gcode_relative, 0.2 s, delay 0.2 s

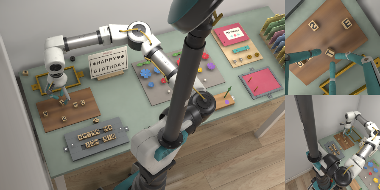R 541 146 62, -1 0 -100, 100 10 -1, 30, tips 0 -38 200, 11 6 200, -11 6 199. Base. Camera -262 499 1572, 34 -39 -86, -61 -79 11

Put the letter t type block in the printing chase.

G91 G1 X0.0 Y-0.2 Z-4.0 A0.0 B0.0 C0.0 S29.5
